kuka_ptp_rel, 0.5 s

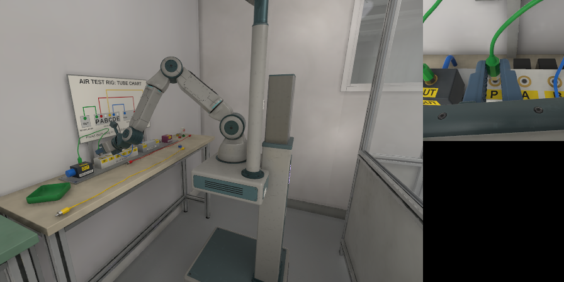R joints -12 43 26 114 36 -53 148, 650 273 94, 91 12 -40, 13 -99 0, 15. Torso joints 468. Base. Camera -229 847 376, 42 -87 -25, -90 -43 -1

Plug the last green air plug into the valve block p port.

PTP_REL {A1 -0.05, A2 1.77, A3 -0.26, A4 -1.06, A5 -0.93, A6 -0.48, A7 0.29}
GRIP(0.0)
